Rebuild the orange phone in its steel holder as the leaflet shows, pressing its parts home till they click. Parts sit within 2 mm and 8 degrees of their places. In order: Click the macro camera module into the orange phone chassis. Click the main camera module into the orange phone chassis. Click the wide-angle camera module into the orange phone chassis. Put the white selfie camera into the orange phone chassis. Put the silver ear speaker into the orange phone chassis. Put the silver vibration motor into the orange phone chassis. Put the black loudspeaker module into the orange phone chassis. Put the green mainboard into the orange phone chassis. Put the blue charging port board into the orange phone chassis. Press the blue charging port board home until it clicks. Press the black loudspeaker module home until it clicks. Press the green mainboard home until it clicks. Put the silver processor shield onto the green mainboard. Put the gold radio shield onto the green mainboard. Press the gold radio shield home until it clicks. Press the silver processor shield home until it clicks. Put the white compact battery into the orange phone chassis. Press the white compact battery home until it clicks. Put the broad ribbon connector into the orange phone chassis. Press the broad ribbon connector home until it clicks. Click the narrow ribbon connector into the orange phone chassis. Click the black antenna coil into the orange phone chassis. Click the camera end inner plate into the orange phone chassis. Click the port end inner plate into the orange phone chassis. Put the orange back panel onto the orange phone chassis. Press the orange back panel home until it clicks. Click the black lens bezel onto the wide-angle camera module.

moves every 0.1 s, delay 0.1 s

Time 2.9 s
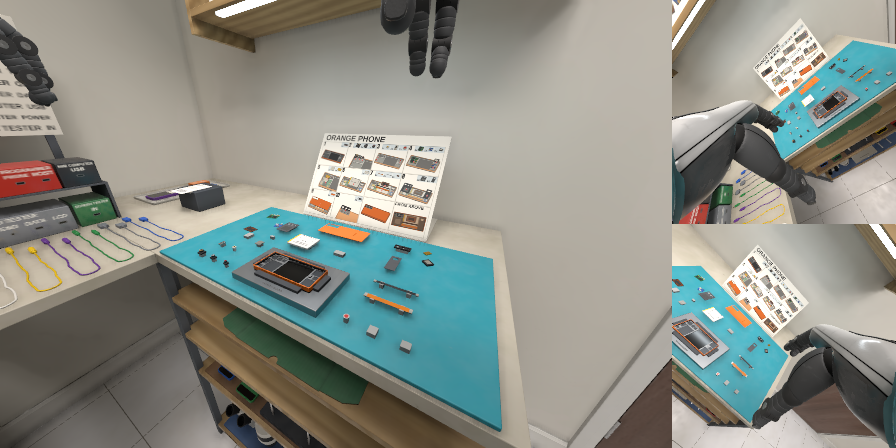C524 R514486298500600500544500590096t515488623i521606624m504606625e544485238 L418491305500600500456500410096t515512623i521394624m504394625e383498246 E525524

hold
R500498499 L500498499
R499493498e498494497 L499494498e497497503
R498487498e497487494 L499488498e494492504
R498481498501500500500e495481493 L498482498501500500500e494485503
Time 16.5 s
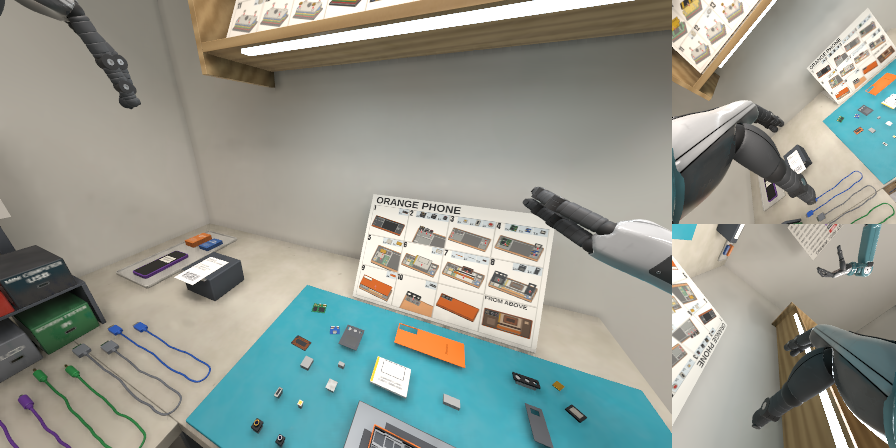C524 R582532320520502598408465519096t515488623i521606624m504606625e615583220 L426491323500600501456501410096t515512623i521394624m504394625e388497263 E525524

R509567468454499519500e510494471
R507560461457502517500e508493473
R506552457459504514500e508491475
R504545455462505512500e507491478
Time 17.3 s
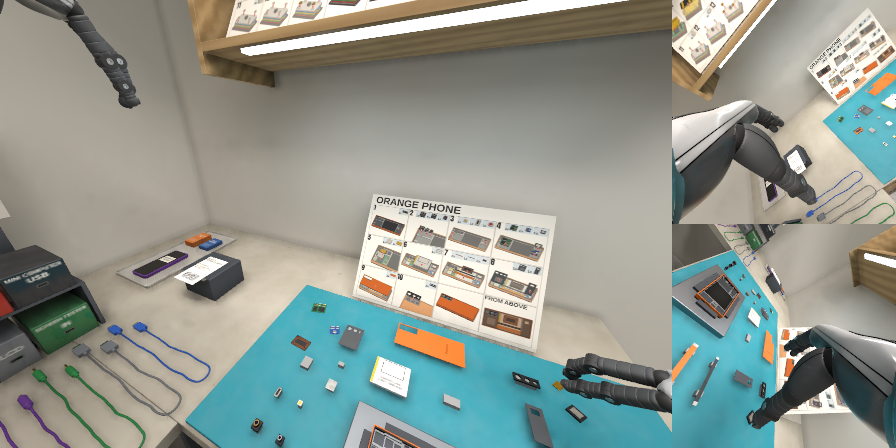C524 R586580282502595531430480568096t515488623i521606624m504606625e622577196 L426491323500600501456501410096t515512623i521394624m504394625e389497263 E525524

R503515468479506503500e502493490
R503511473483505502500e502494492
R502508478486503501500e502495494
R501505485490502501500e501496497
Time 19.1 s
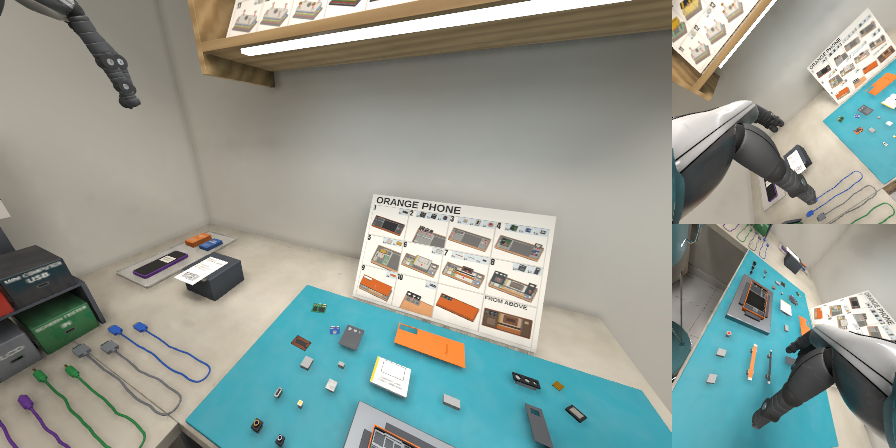C524 R587586266500600500437500578071t515488623i516604624m506544579e623574191 L426491323500600501456501410096t515512623i521394624m504394625e388497263 E525524

E499501
E486512
E460535
E430560
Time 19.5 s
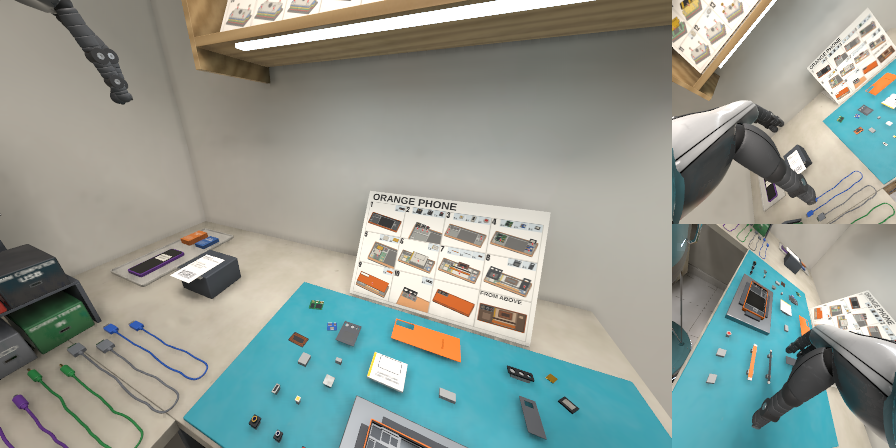C525 R586585269500600500434500576071t515488623i515604624m506544574e624573195 L424491320500600501459501409096t515512623i521394624m504394625e387496260 E524525

E413575
E417572
E442551
hold
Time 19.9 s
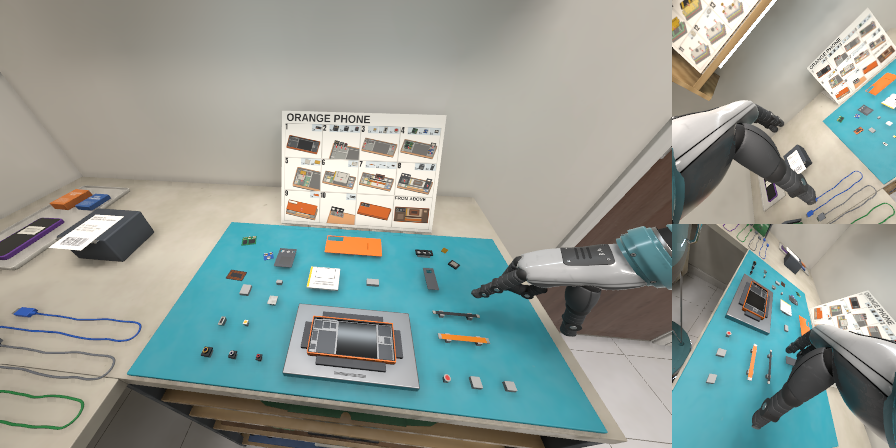C544 R565578300500600500412500547071t515488623i515604624m506544574e627566245 L395484289500600501495501400096t515512623i521394624m504394625e383489219 E502544

hold
hold
hold
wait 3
R500496499e501493498 L500495499e498498501
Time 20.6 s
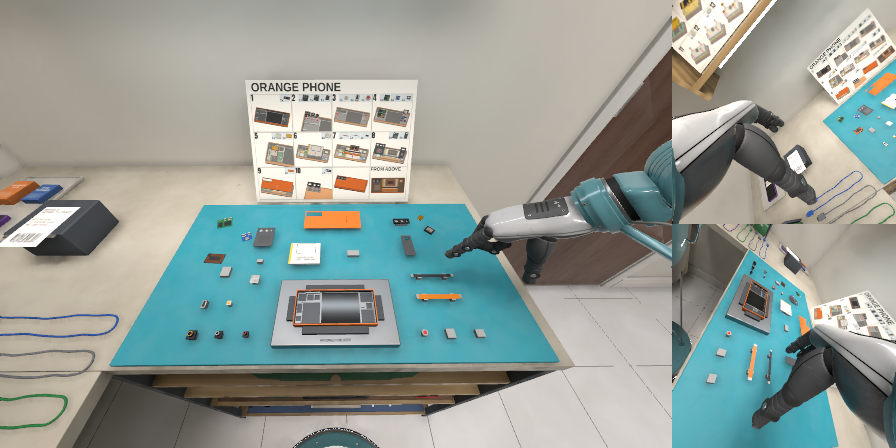C546 R562577304500600500410500543071t515488623i515604624m506544574e626565251 L392483285500600501499501400096t515512623i521394624m504394625e384489215 E500546

R500487499e503481496 L500487497e496491501
R500479499e502472495 L500480497501500500500e496483500
R500477499e501471495 L500478499e497479500
R500481501e500475496 L500481502e498480501
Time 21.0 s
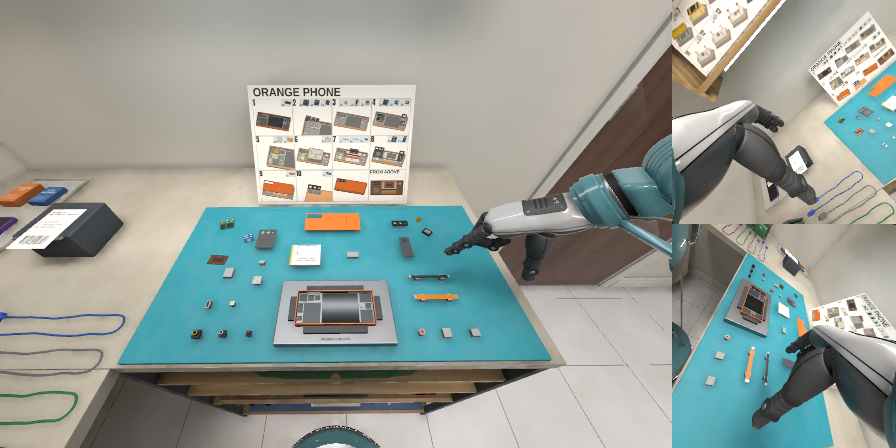C546 R562577305500600500410500543071t515488623i515604624m506544574e627563252 L392482286500600501499501400096t515512623i521394624m504394625e383489217 E500546

R500489502e500483497 L500488503499500500500e498486503
L500496503
hold
hold
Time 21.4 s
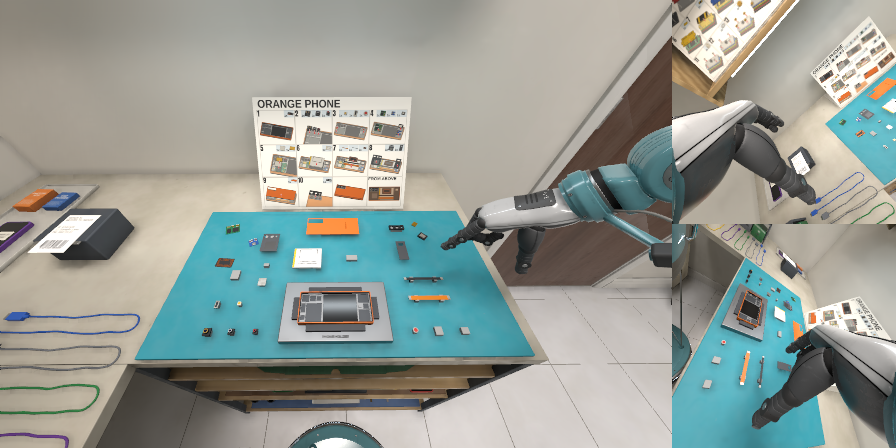C546 R562578309500600500410500543071t515488623i515604624m506544574e627562254 L392483290500600501499501400096t515512623i521394624m504394625e382490221 E500546

hold
hold
L500500500
L498505501499501500500
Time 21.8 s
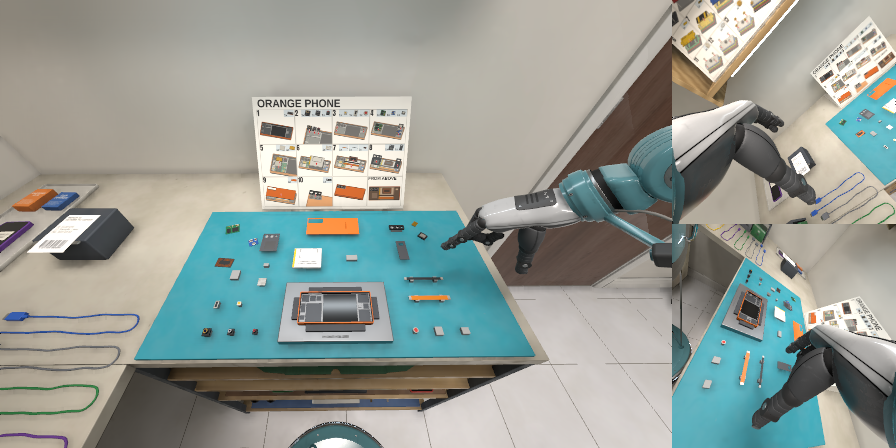C546 R562578308500600500410500543071t515488623i515604624m506544574e627562254 L392483290500600501499501400096t515512623i521394624m504394625e382490221 E500546

L494513503497503501500
L488524505496506503500
L485536508494510504500e486518504
L484548509492514504500e484522505
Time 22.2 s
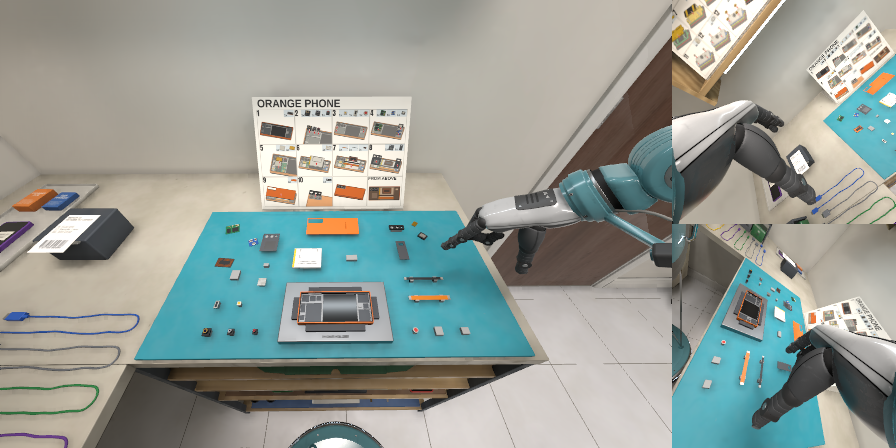C546 R562578308500600500410500543071t515488623i515604624m506544574e627562254 L389491291497600497493496400096t515512623i521394624m504394625e378495222 E500546

L485559510490517505500e482528507
L488570511489522505500e480535510
L494579511488527505500e480541512
L504586509489533504500e481546515
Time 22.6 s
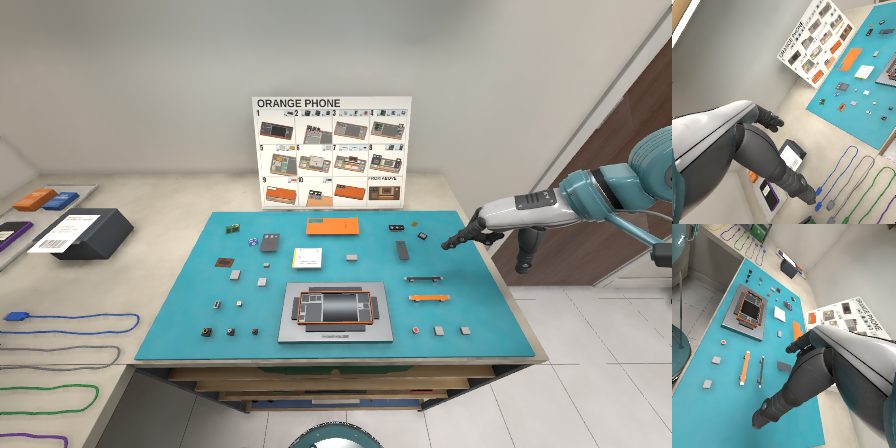C546 R562578308500600500410500543071t515488623i515604624m506544574e627562254 L383513295488598486471483406096t515512623i521394624m504394625e372505225 E500546

L515589507490537502500e484550517
L525588506492536499500e488554521
L532581507494528497500e492558522
L537572509497519496500e498558524
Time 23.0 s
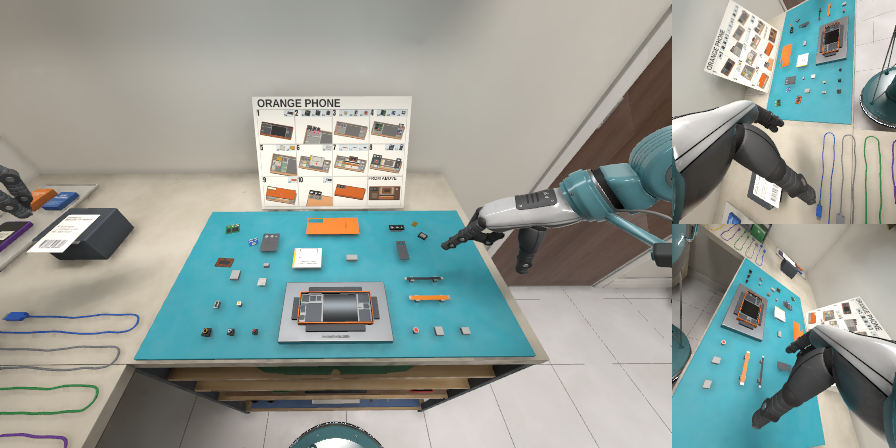C546 R562577308500600500410500543071t515488623i515604624m506544574e627562254 L388550298476595480431469435096t515512623i521394624m504394625e365526232 E500546

L542563509498512495500e503559523
L548555510500509494500e509558525
L553549509501508493500e515557525
L557541506502509493500e519552523
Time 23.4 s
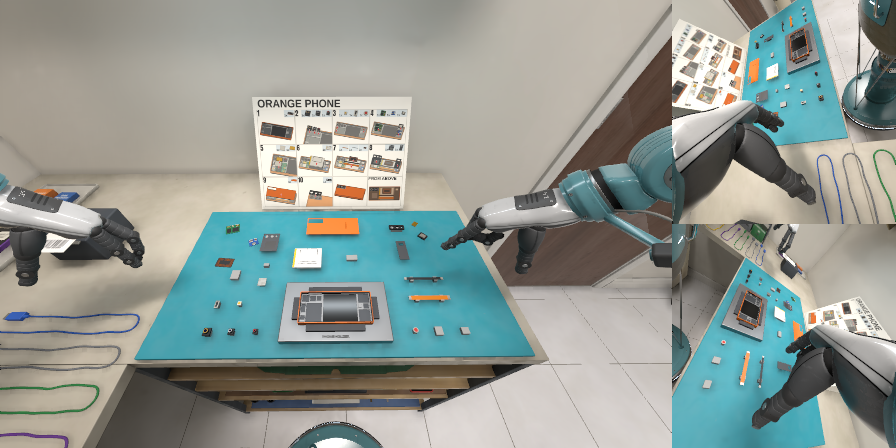C546 R562578308500600500410500543071t515488623i515604624m506544574e627562254 L406578302478596482416472453096t515512623i521394624m504394625e366551242 E500546

L559533502503509493500e522547521
L559525500505508492500e525543519
L557518499505508492500e526539516
L553512498505507492500e526533515
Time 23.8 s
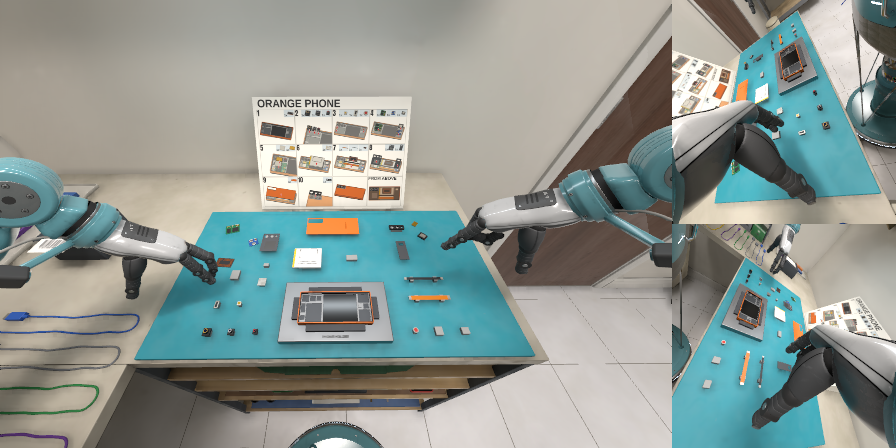C546 R562578308500600500410500543071t515488623i515604624m506544574e627562254 L431593303486598489409483463096t515512623i521394624m504394625e375571252 E500546

L547507496505506493500e525528512
L540504495505505494500e522523510
L533501495504504494500e518517507
L525499496503503495500e514512505
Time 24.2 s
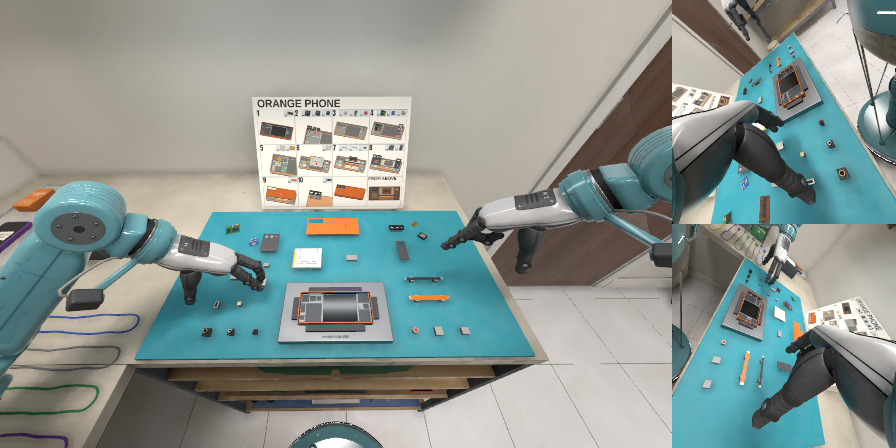C546 R562578308500600500410500543071t515488623i515604624m506544574e627562254 L451596302495600497404494471096t515512623i521394624m504394625e386584257 E500546

L516499498502502497500e510508503
L507500499
hold
hold
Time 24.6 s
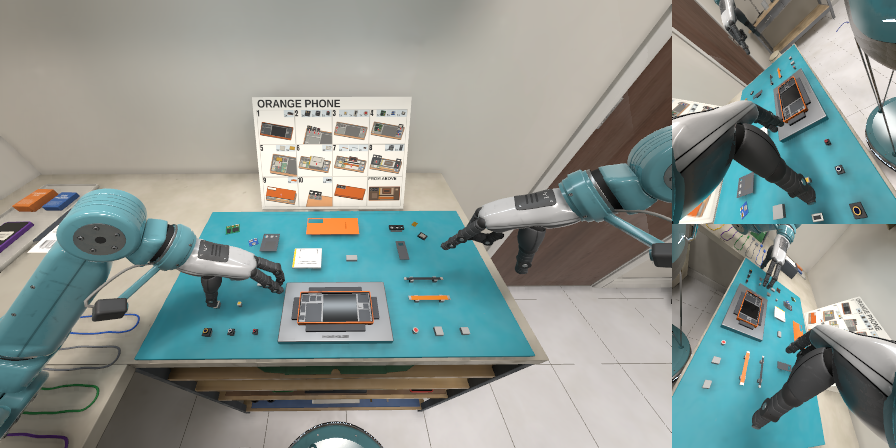C546 R562578308500600500410500543071t515488623i515604624m506544574e627562254 L459596301500600500403500474096t515512623i521394624m504394625e391587259 E500546

hold
Lm500501500
Li498500500m500515500
L500500500i496500500m500547485
Li495500500m501556465
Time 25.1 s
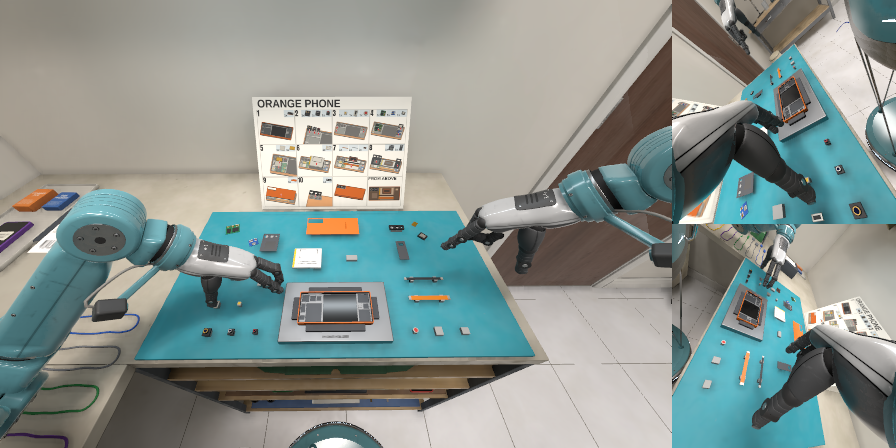C546 R562578308500600500410500543071t515488623i515604624m506544574e627562254 L459596301500600500403500474094t515512623i519394624m504412624e391587259 E500546

Li496500500m502544453
Lm502520462
Lm501506481
hold
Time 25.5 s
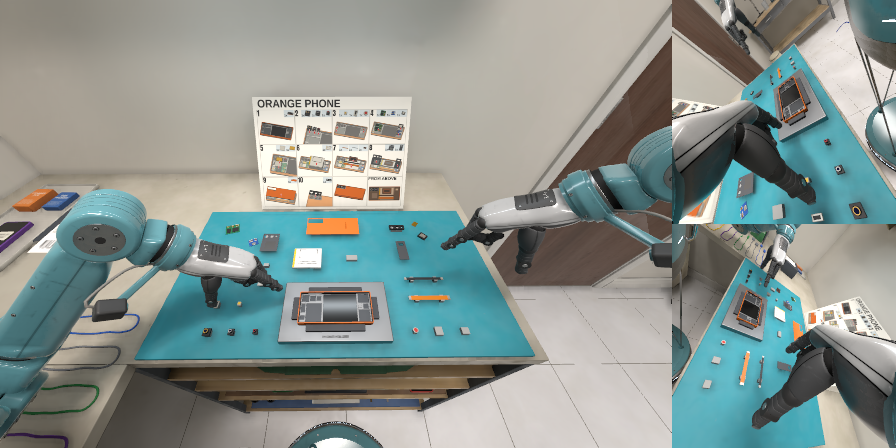C546 R562578308500600500410500543071t515488623i515604624m506544574e627562254 L459596301500600500403500474072t515512623i516395624m506456578e391587259 E500546

Lm500500498
Rt500505501i500493501 L501500499499501500500t500495501i500510501
Rt500511501i500488501 L501501498498502499500t500489502i500516501
Rt500512501i500488500 L502502496497503499500t500488501i500516497
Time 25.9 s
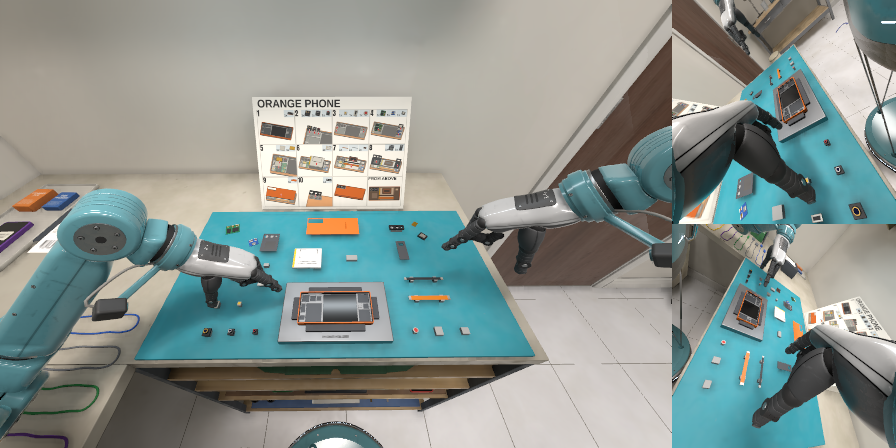C546 R562578308500600500410500543063t515493624i515597626m506544574e627562254 L459596301500600499403500475062t515508624i516404625m506456574e391587259 E500546

Rt500511500 L503502495496504499500t500489499i500513489
Rt500510494i500493491 L503502495496504499500t500490494i501512483
Rt500512487i500489483 L503503495496504499500t500489488i501510486
Rt500512483i500489483 L503503495496504499500t501488484i501510493
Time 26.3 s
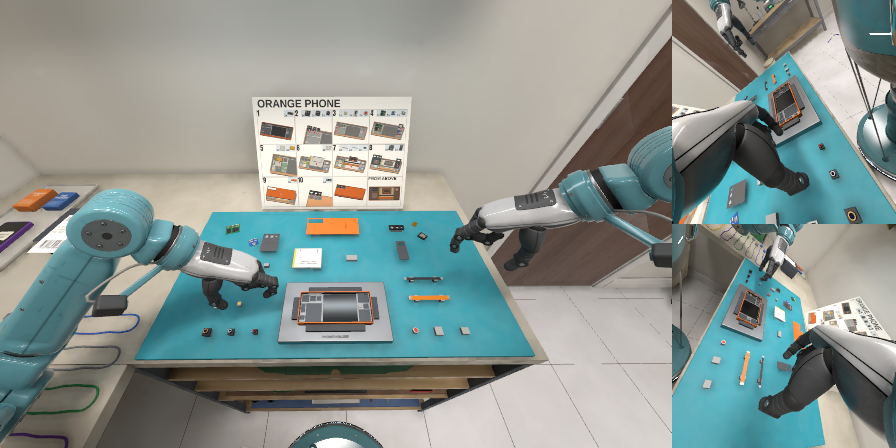C546 R562578308500600500410500543044t516506622i516586622m506544574e627562254 L460597299501600494402500480041t516495622i516421612m506456574e391588260 E500546

Rt501510487i501491490 L503503495496504499500t501490487i501510498
Rt501511493i501490497 L503503496496504499500t501488492i501512500
Rt501510497i501494499 L503503496496504500500t500490497i500505500
Rt501505499i501495500 L502503495496504500500t500489499i500505500
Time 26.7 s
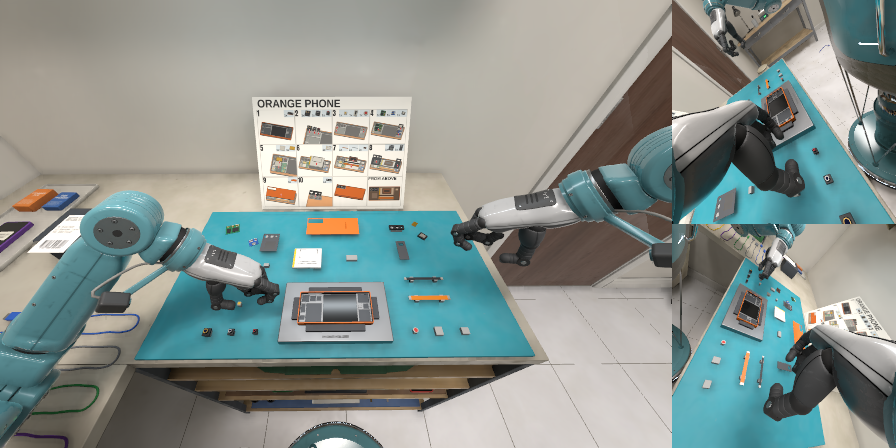C546 R562578308500600500410500543023t517519607i517572608m506544574e627562254 L462599296502599488401500486021t517481607i517433608m506456574e393588260 E500546

Rt500502500i500496500 L502503496496504500500t501491500
L503504496496504499500t500498500i500502499
Ri500498500 L503504497496504499500t501497498i502510496m500500498
Rt500503500 L502505497495504500500t500501500i500501500m500500501
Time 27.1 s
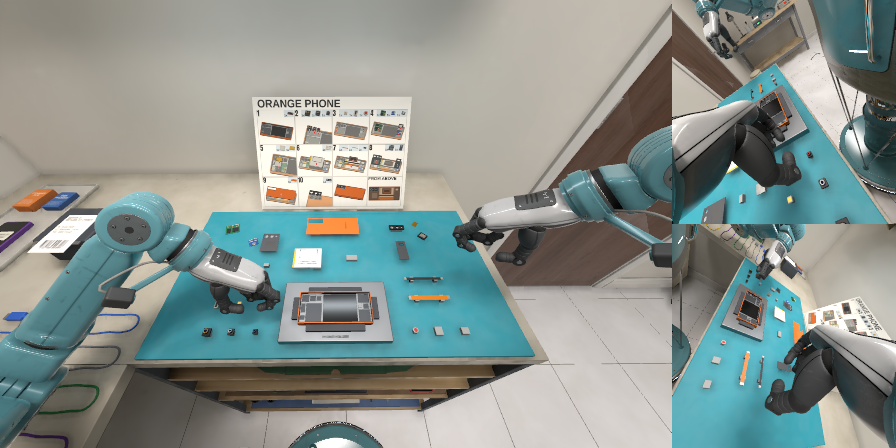C546 R562578308500600500410500543017t517523607i517567608m506544574e627562254 L463600294502598481400500493010t517472606i518437607m506456574e394589262 E500546

Rt500501499i500498499 L502506497495504500500t500499499i500501500m500500501
Rt500505498i501494498m500500498 L502506497496504500500t500499501i499496502
Rt500500499i500499500m500500501 L501506498496504500500
Rt501504499i501497499m500500499 L501506499496504500500
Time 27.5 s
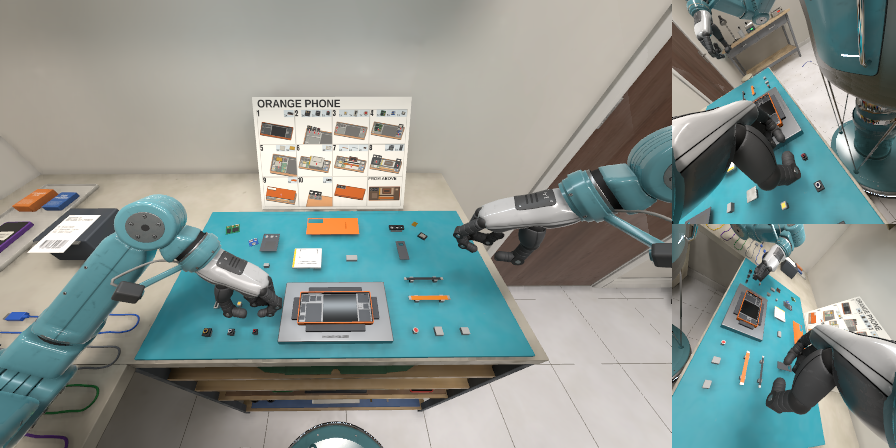C546 R562578308500600500410500543013t517526606i518564607m506544573e627562254 L464602293500597475400500498009t517471606i518437607m506456575e396590263 E500546

Rt500500501i499503501m500500501 L501507499496504500500
L501507500496504500500
Rt500499501m500500501 L501507500496504500500e502499505
Ri500501500 L501506500496504500500e499496505
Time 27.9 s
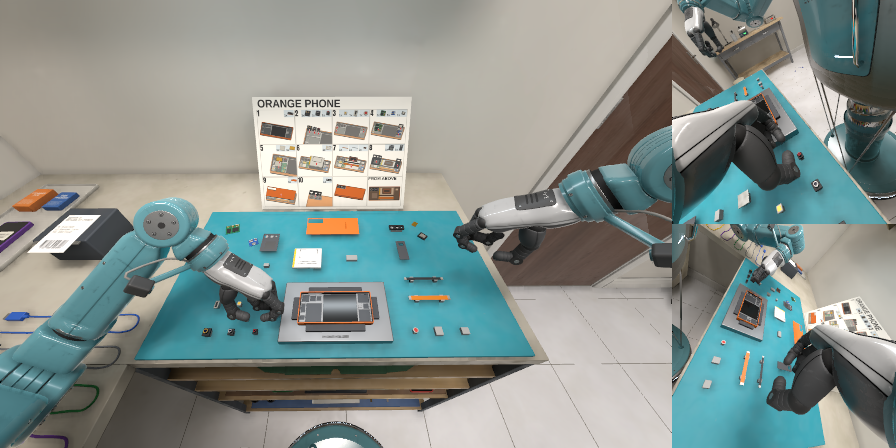C546 R562578308500600500410500543013t517527606i517566608m506543574e627562254 L464605292499595469400500504009t517470607i518437608m506456575e397590264 E500546

L500506500496504500500e499495505
L500507500496504500500e500497505
L500507500497503500500
L500507500498502500500
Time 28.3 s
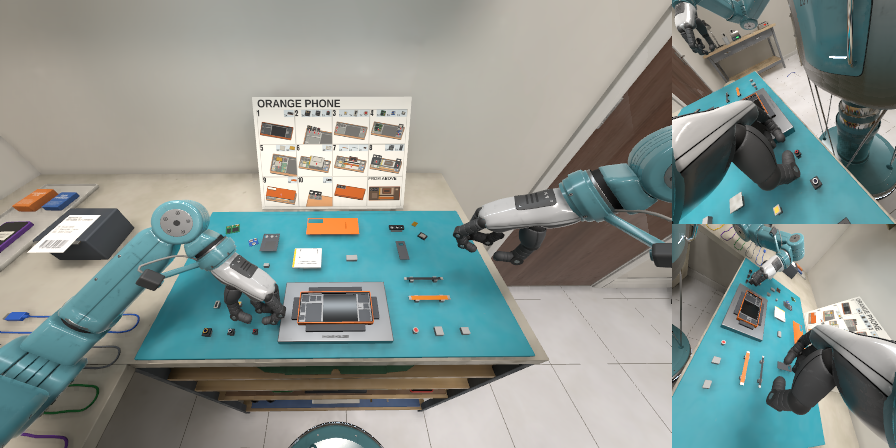C546 R562578308500600500410500543013t517527606i517567608m506543574e627562254 L464608292497593464401500510009t517470607i518437608m506456575e397589266 E500546

L501505500
L501504499
L500502500
hold
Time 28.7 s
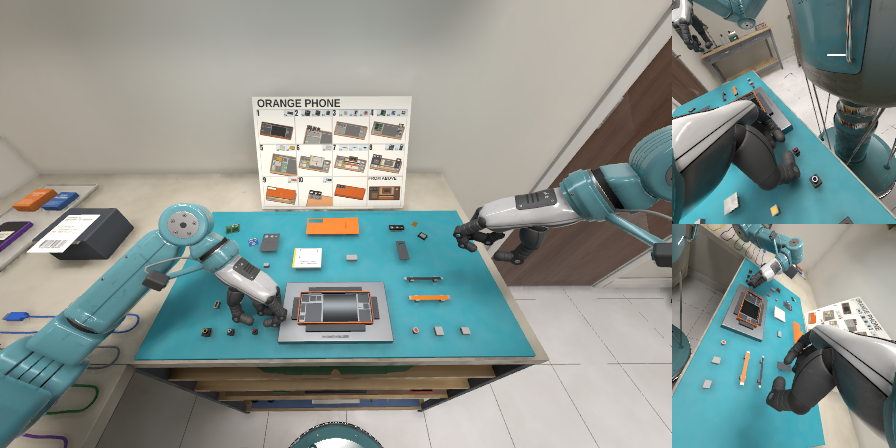C546 R562577308500600500410500543013t517527606i517567608m506543574e627562254 L464610292496593463401501511009t517470607i518437608m506456575e398589266 E500546

hold
hold
L498502497500500501500
L496504494
L497506494
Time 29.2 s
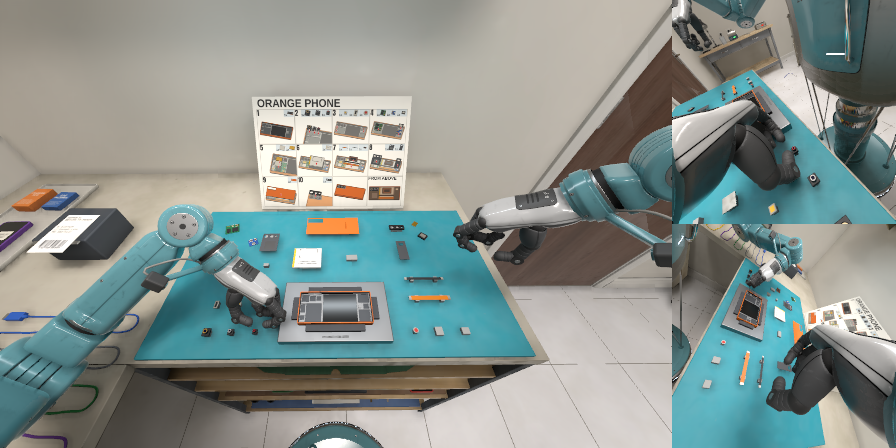C546 R562578308500600500410500543013t517527606i517567608m506543574e627562254 L464610291496593463401500511009t517470607i518437608m506456575e397589265 E500546

L499507496
L500505498
hold
hold
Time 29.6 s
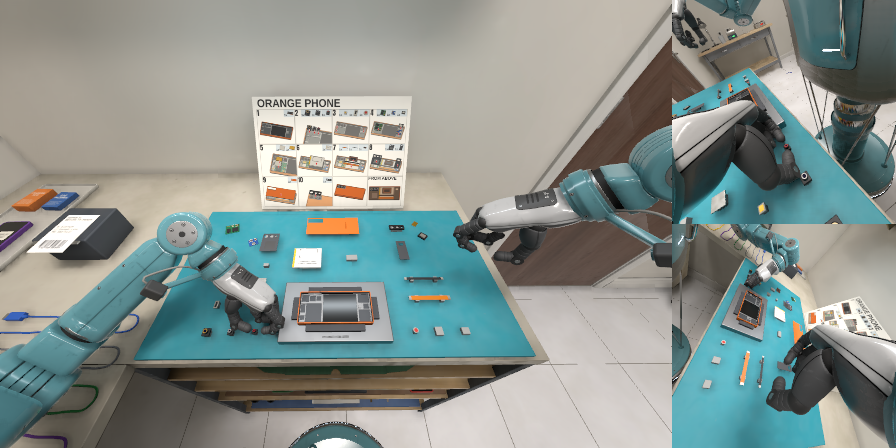C546 R562578308500600500410500543013t517527606i517567608m506543574e627562254 L463613290496593463401500511009t517470607i518437608m506456575e396590263 E500546

Lt500495500i500505500
hold
hold
Li501505500
Lt500499500i501505500
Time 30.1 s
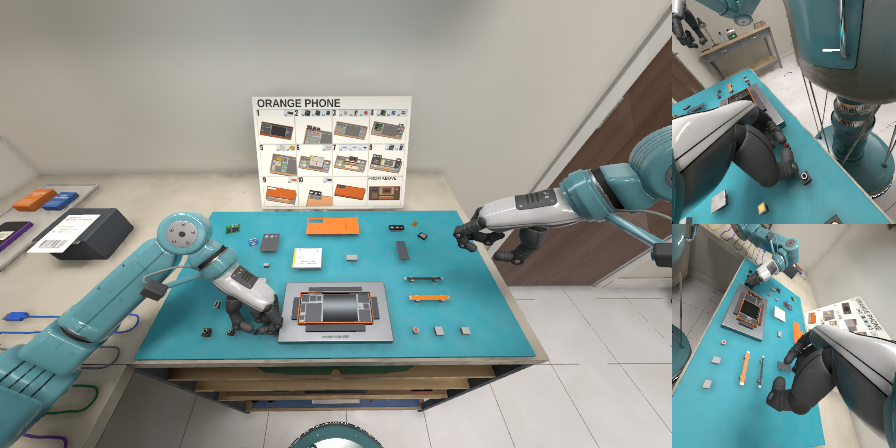C546 R562578308500600500410500543013t517527606i517567608m506543574e627562254 L463612290496593463401500511001t517465607i518441608m506456574e396590263 E500546

Lt500498500i501505500
Lt500499500
Lt500500498i500502498m500500499
Lm500500497
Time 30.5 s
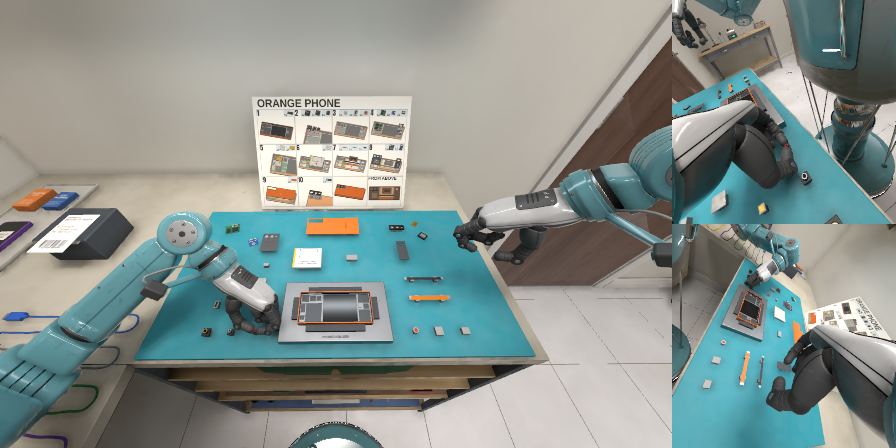C546 R562578308500600500410500543013t517527606i517567608m506543574e627562254 L463612290496593463401500511000t517465607i519445609m506456574e396590263 E500546

Lt500498498i500503498
Lt501497499m500500497
Lm500500497
hold
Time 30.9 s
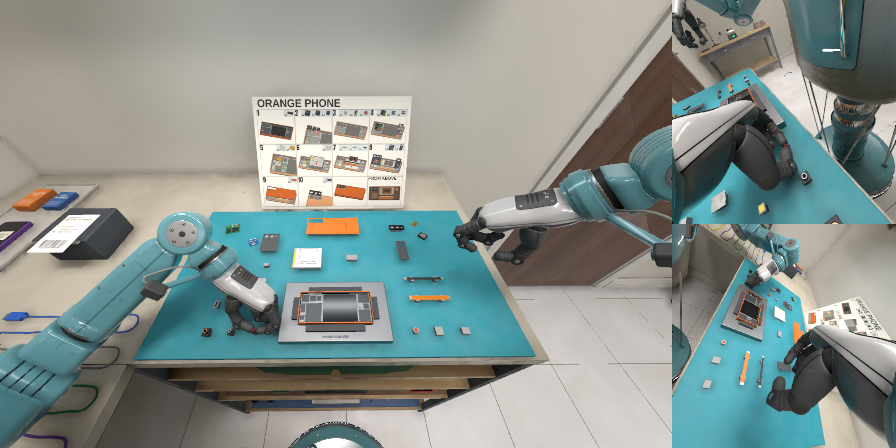C546 R562578308500600500410500543013t517527606i517567608m506543574e627562254 L463612290496593463401500511000t517465606i519445608m506456571e396590263 E500546

L500498500
L500494500
L500484501500499500500
L500473501500497500500
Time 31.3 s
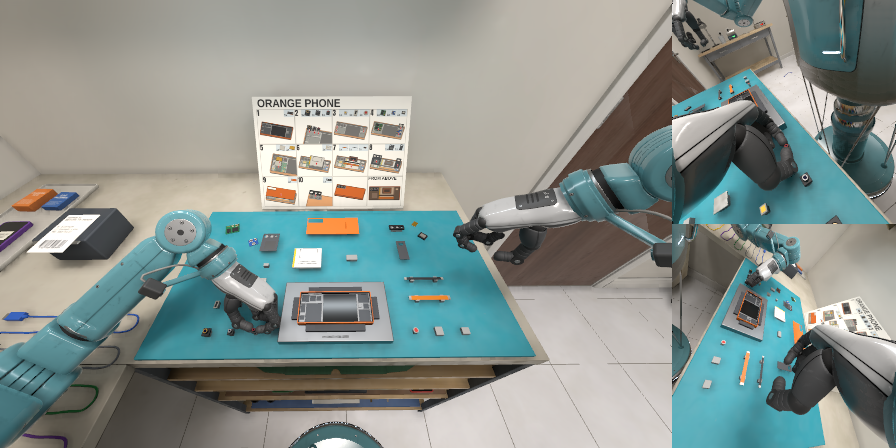C546 R562578308500600500410500543013t517527606i517567608m506543574e627562254 L463611290496593463401500511000t518465606i519445608m506456569e396590264 E500546

L510471506500495500500
L526479513500494500500
L540489520499494500500
L545496523500493500500
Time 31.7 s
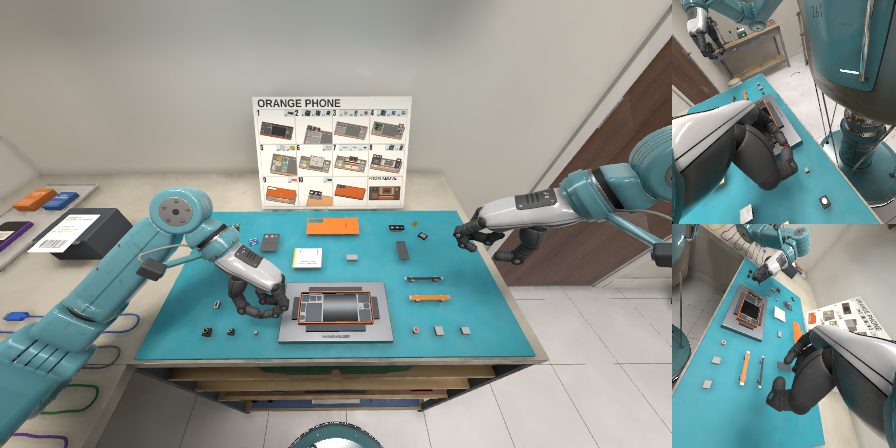C546 R562578308500600500410500543013t517527606i517567608m506543574e627562254 L470601294498593463400500504000t518465606i519445608m506456569e399587270 E500546

L544501523500493500500
L541506521500493500500
L533512517501494500500
L520517510501496500500
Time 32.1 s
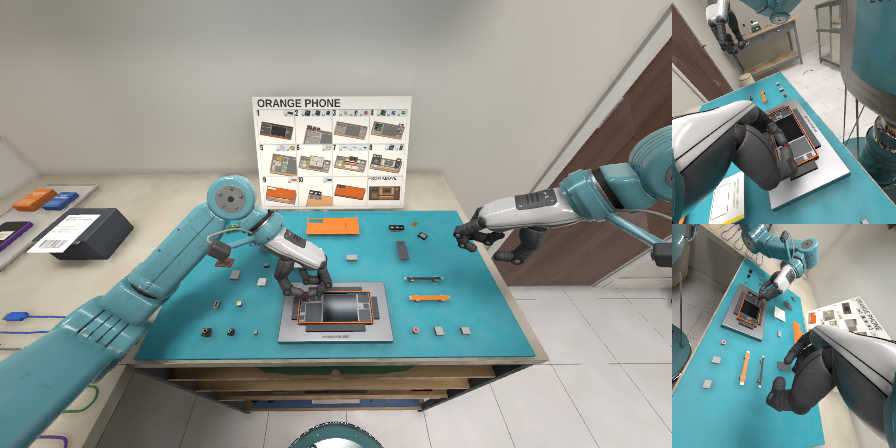C546 R562578308500600500410500543013t517527606i517567608m506543574e627562254 L488602303501592462400499494000t518465606i519445608m506456569e414588280 E500546

L509516505
L503509502
hold
hold
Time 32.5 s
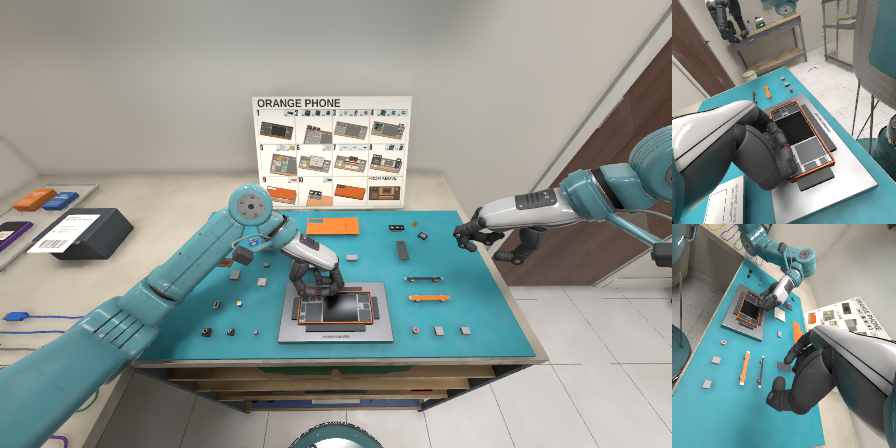C546 R562578308500600500410500543013t517527606i517567608m506543574e627562254 L492607305502593462400499492000t518465606i519445608m506456569e418589280 E500546

L500503500500501499500
L500506500500503499500
L500506500
L500505500
hold
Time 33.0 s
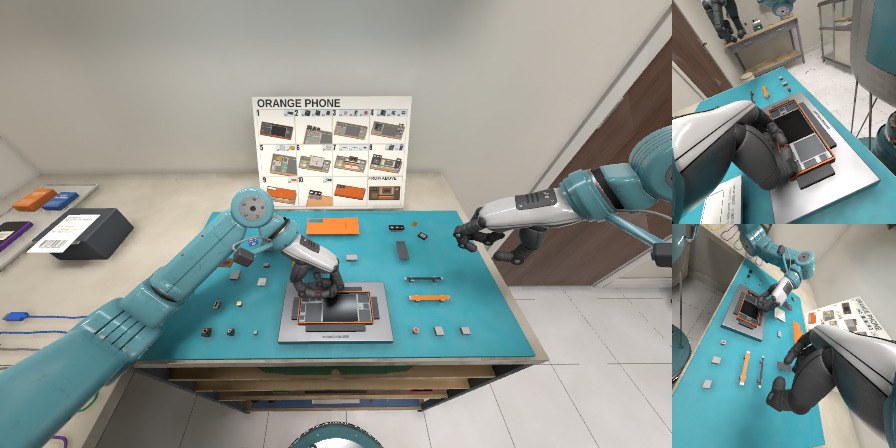C546 R562578308500600500410500543013t517527606i517567608m506543574e627562254 L492608305502593462400500494000t518465606i519445608m506456569e418590280 E500546

hold
L500501500500500501500
hold
Lt500499500i500502499m500500499
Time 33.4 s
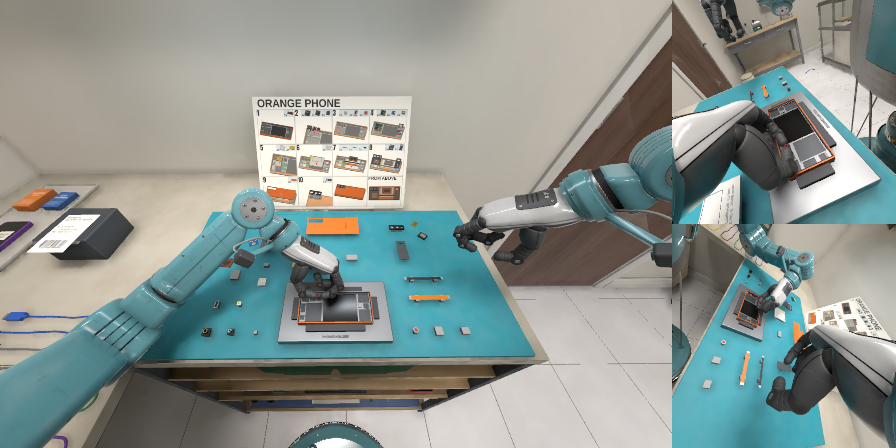C546 R562578308500600500410500543013t517527606i517567608m506543574e627562254 L492609305502593462400500495000t518465606i519445608m506456569e418590280 E500546

Li500501500
Lt500501500i500499500m500500501
Li500498500m500500501
Lt500503500i500497500
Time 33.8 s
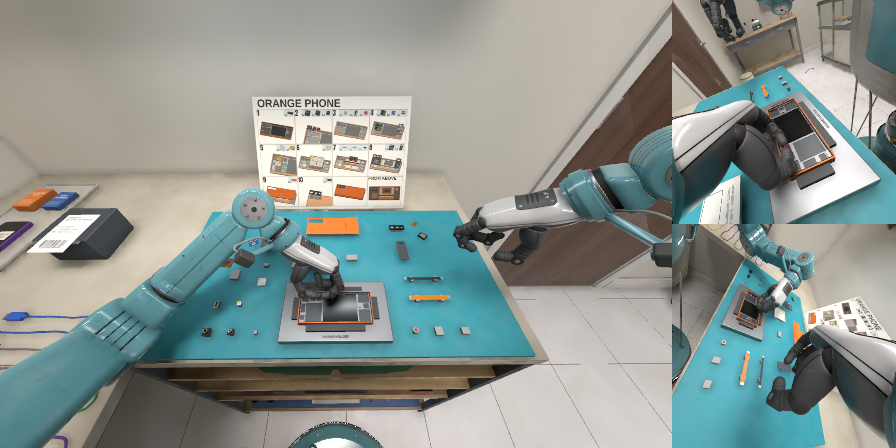C546 R562578308500600500410500543013t517527606i517567608m506543574e627562254 L492609305502593462400500495000t518466606i519445608m506456569e418590280 E500546

Lt500503500i499497500
Lt500503500i499497500
Lt500503500i499497500
Lt500503500
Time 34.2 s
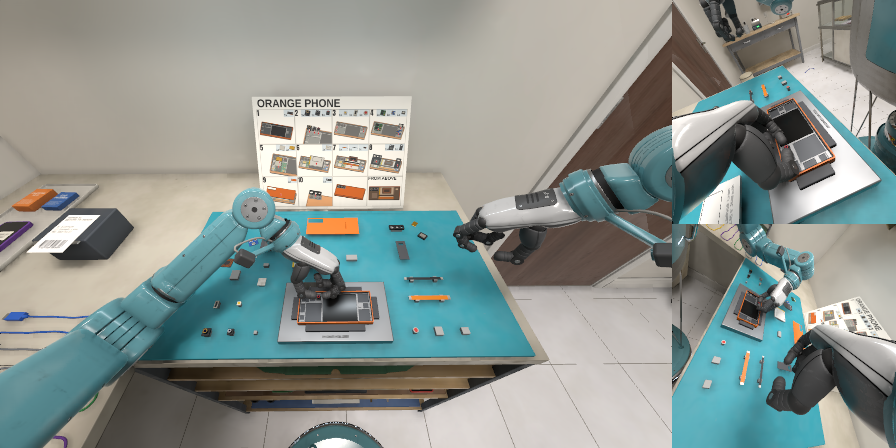C546 R562578308500600500410500543013t517527606i517567608m506543574e627562254 L492609305501593462400499495003t518467605i518443607m506456570e418590280 E500546

Lt500503501
Lt500504501
hold
Lt500501501i500498500m500500505
Lt499499500i500501499m500500503
L499500500t500496499i501504498m500500501
L499497500t500493498i501507497m500500497
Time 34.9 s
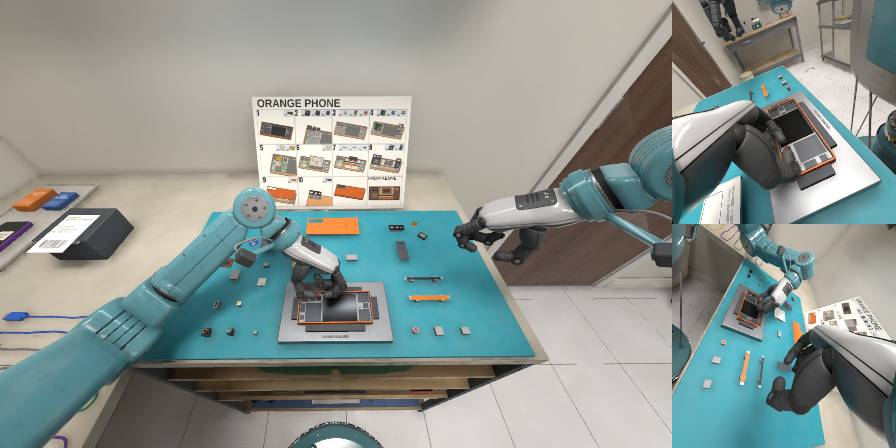C546 R562578308500600500410500543013t517527606i517567608m506543574e627562254 L492609305501593462400499495005t518469606i518440607m506457573e418590280 E500546

L500495500t500495498i501505498m500500497
L500494500501500500500t499500502i499500502m500500503
L500496499507500500500t499499502i500501503
L499498499514500500500i500502502
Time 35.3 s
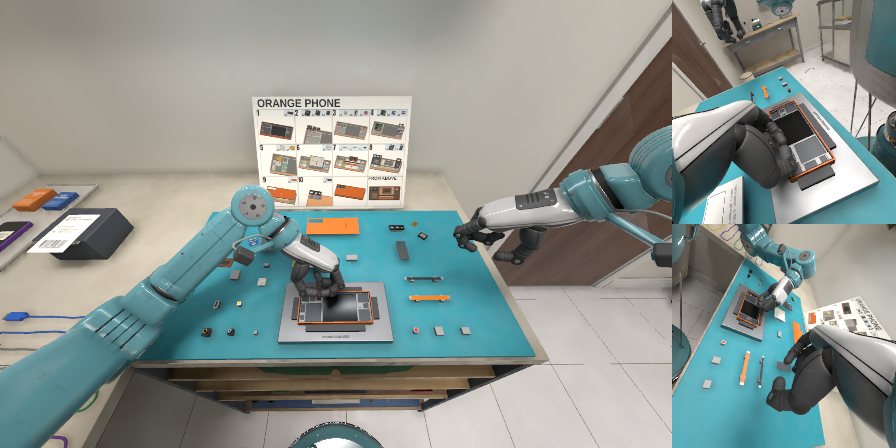C546 R562578308500600500410500543013t517527606i517567608m506543574e627562254 L492607305501593463400499495000t518463604i519446605m506457570e418589280 E500546

L498499498517500500500t500497501i501504501
L498499498517500501500t500496500
L499500499517500501500t500496500i500502500
L499501499516500500500t500496500
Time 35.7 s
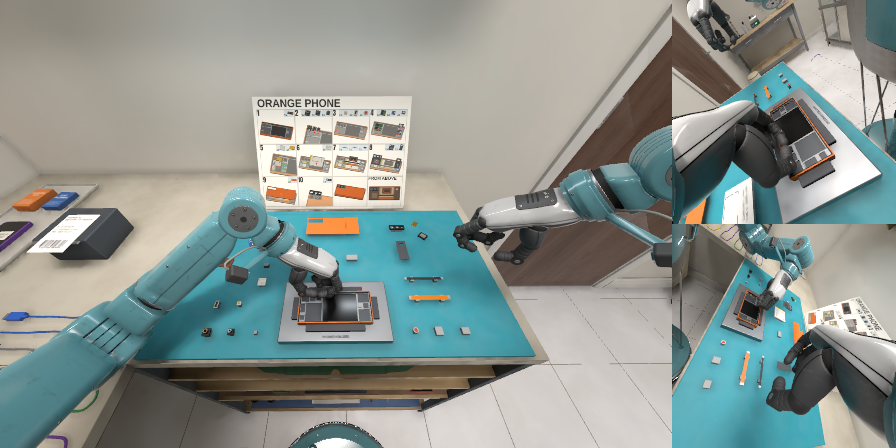C546 R562577308500600500410500543013t517527606i517567608m506543574e627562254 L492607305500599488400500495000t518461606i520448608m506457574e413590277 E500546

L499503499510500500500t500499499i500503498
L500505499t500499499m500500497
L500507500
L499509500t502491495i502509495m500500497
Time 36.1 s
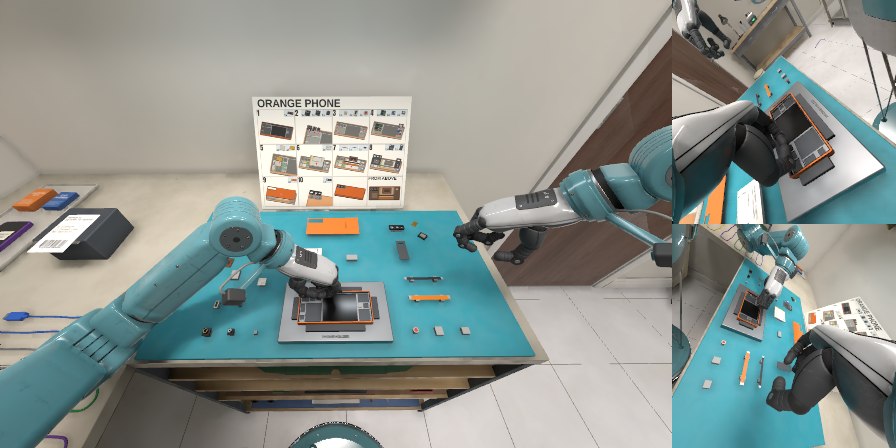C546 R562578308500600500410500543013t517527606i517567608m506543574e627562254 L492607305501600500400501494000t517460606i519449607m506456574e411591276 E500546

L499510500t502484490i503515490m500500497
L499512500t503480487i504518487m500500497
Lt503481488i504518488m500500497
L498510499i504517489
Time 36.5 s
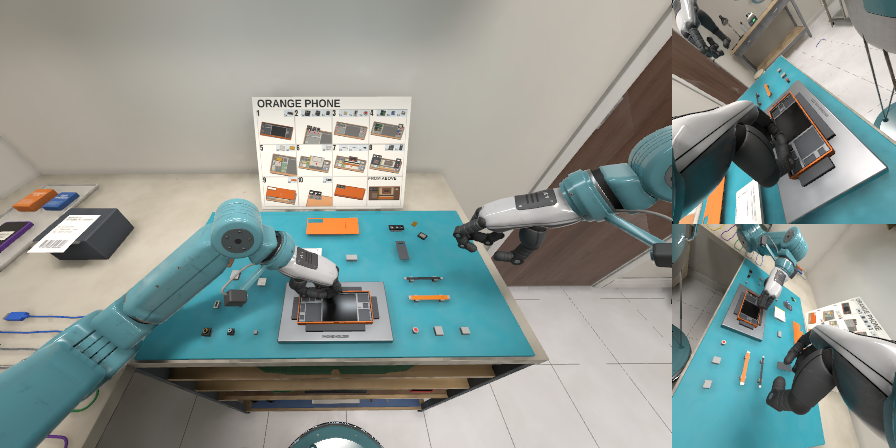C546 R562578308500600500410500543013t517527606i517567608m506543574e627562254 L492608306501600500400501495000t517459604i520449606m507456569e411591276 E500546

L498504499t502487493i502511493m499500500
L498497499t501499499i500499499m500501503
L499491500t500508502i498489501m500500505
L499486500t500510503i498488502m500500505
